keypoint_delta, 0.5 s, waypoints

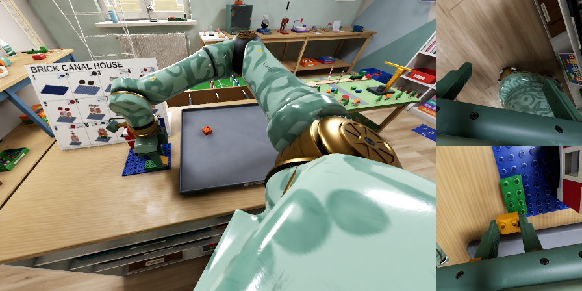R -186 368 293, 1 100 0, -18 0 98, 30. L -350 562 -144, 0 100 0, 53 0 85, 110. Base. Head -58 46. Camera 1228, 0 72 69, 100 0 0

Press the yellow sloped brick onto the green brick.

R480514511497501511500501489 L500500500501500500501500500 B500500500
